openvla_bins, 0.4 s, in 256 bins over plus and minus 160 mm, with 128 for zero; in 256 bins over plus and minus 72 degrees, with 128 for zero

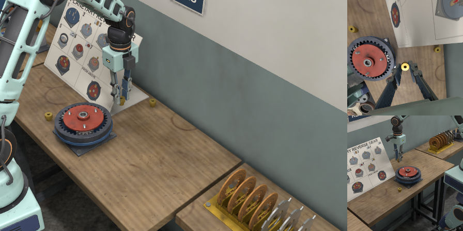R -170 -65 1334, -7 77 64, 70 -42 58, 25. Base. Camera 934, 7 -77 -64

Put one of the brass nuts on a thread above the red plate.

108 125 116 134 63 75 28 128 128 128
